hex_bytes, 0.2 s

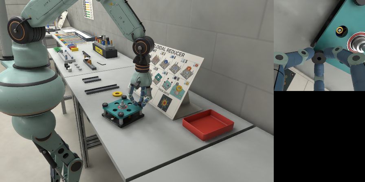R 13 431 812, -6 100 -2, -72 -3 69, 20, tips 0 -18 145, 15 8 146, -16 9 145. Base. Camera 1305, 0 42 91, 100 0 0

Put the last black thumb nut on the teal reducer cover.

7FE7FF8377F57FF8AAF74800800800800800800800800800800800800
